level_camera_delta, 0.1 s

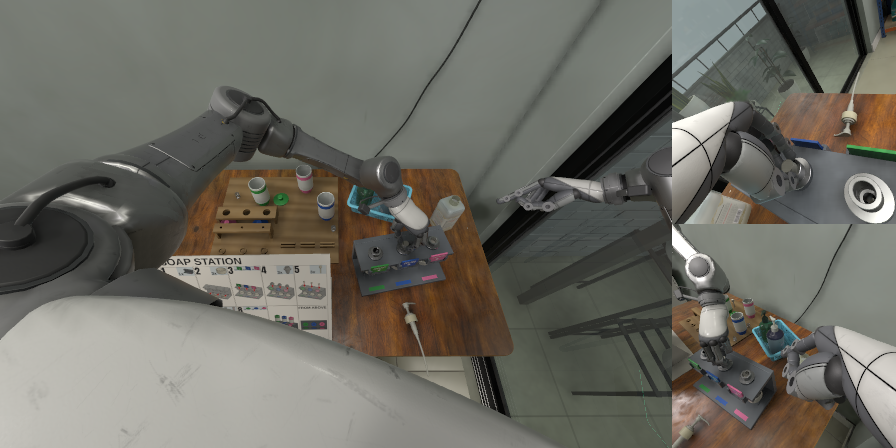R 451 547 355, -48 82 -32, -43 10 90, 0, tips 27 85 103, 30 114 134, 5 43 70, -11 40 63. L 196 684 361, 5 100 -4, -83 6 56, 12, tips 16 -36 134, 26 -66 135, 6 -63 135, -11 -46 60. Base. Head 22 58. Camera 847, 0 85 53, 100 0 0

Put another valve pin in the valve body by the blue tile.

R500500500t500500499i500504498m500500500r500500501 L500500500500500500515t499507500i500491500m500489500r500501505 B500500500
